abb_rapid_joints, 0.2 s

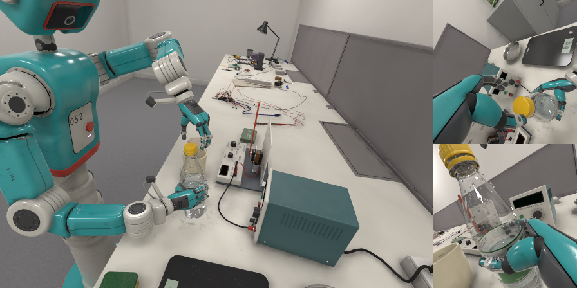R joints 16 15 -10 87 99 -40 -7, 401 -44 97, 10 98 -17, 98 -7 19, 52, tips 16 1 82, 16 63 82, 4 61 83, -6 62 80, -19 69 67. L joints 118 14 -101 90 81 -60 55, 399 -53 236, 0 0 -100, -89 46 0, 48, tips 10 -2 82, 16 -60 83, 4 -60 83, -7 -27 43, -14 -25 40. Torso joints 299. Camera 483 -479 493, -6 85 -52, 99 12 8
T_ROB_R: MoveAbsJ [16.3,14.8,-9.6,86.7,99.2,-39.8,-7.0], vmax, fine, tool0;
T_ROB_R: g_MoveTo 51.7;
T_ROB_R: Set_thumb [15.8,0.6,81.9];
T_ROB_R: Set_index [15.7,63.0,82.0];
T_ROB_R: Set_middle [4.4,61.3,82.9];
T_ROB_R: Set_ring [-6.5,62.2,79.9];
T_ROB_R: Set_little [-18.7,68.7,67.3];
T_ROB_L: MoveAbsJ [118.0,14.0,-101.0,90.4,81.1,-60.4,55.1], vmax, fine, tool0;
T_ROB_L: g_MoveTo 48.3;
T_ROB_L: Set_thumb [9.7,-1.8,82.2];
T_ROB_L: Set_index [15.5,-60.0,82.8];
T_ROB_L: Set_middle [4.0,-59.9,82.5];
T_ROB_L: Set_ring [-6.7,-26.8,43.4];
T_ROB_L: Set_little [-13.8,-25.4,39.7];
Set_torso [298.7];

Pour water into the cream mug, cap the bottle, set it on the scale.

T_ROB_R: MoveAbsJ [16.2,14.6,-9.4,86.4,99.4,-40.0,-7.9], vmax, fine, tool0;
T_ROB_R: g_MoveTo 36.5;
T_ROB_R: Set_thumb [10.7,45.8,67.8];
T_ROB_R: Set_index [14.7,37.5,80.3];
T_ROB_R: Set_middle [4.3,44.7,79.9];
T_ROB_R: Set_ring [-6.6,55.5,80.1];
T_ROB_R: Set_little [-18.6,68.6,67.3];
T_ROB_L: MoveAbsJ [117.9,13.6,-101.0,90.0,81.1,-60.4,55.0], vmax, fine, tool0;
T_ROB_L: g_MoveTo 48.4;
T_ROB_L: Set_thumb [9.8,-2.3,82.1];
T_ROB_L: Set_index [15.4,-59.3,82.5];
T_ROB_L: Set_middle [4.0,-59.7,82.5];
T_ROB_L: Set_ring [-6.7,-26.9,43.1];
T_ROB_L: Set_little [-13.6,-25.4,39.7];
